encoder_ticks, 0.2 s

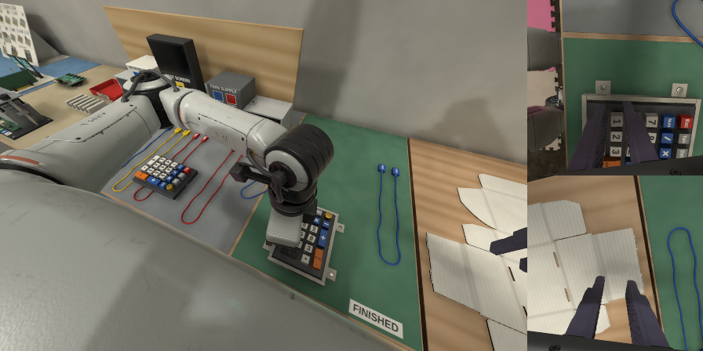R joints 96 71 -85 114 96 -99 -116, 398 -335 127, 0 0 -100, 34 94 0, 30. L joints 82 24 -85 129 -95 96 26, 284 55 51, 0 0 -100, 98 20 0, 22. Torso joints 296. Base. Head 25 52. Camera 138 32 458, 56 26 -79, 42 -91 0
3141,2851,1086,3347,3143,919,727,30,2980,2321,1080,3516,969,3139,2341,22,296,0,0,2048,2334,2639

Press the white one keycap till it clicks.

3141,2851,1086,3348,3143,919,727,30,2981,2286,1079,3486,968,3141,2346,22,296,0,0,2048,2333,2639
